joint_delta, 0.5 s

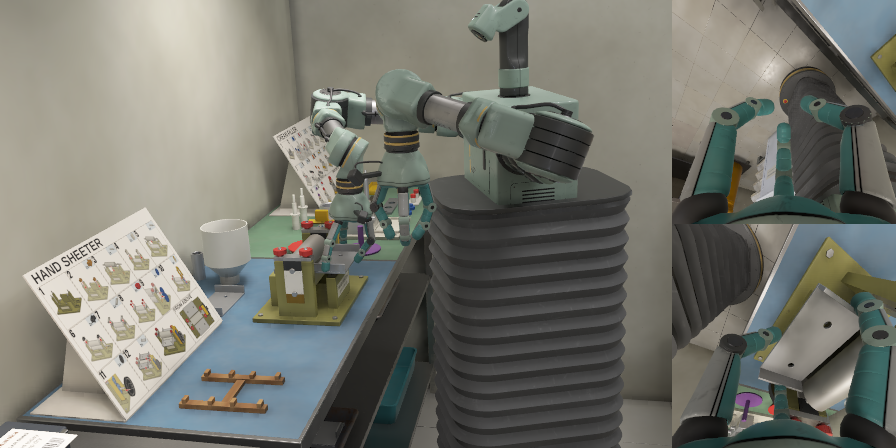R joints 99 12 -102 112 -116 94 -89, 400 10 116, 3 -1 -100, 94 -34 3, 107, tips 0 -12 147, 75 40 145, -78 38 144. L joints 132 74 -109 125 -112 125 -33, 338 363 268, 0 -1 -100, 75 -66 1, 33, tips 0 30 147, 18 -11 147, -18 -11 147. Torso joints 387. Base. Camera 554 1631 669, -7 -96 -28, -99 10 -7

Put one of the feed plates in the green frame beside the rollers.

R491499492503487491506485i477497506m521497507 L500500500500500500500499t500500500i500500500m500501500 B500500500
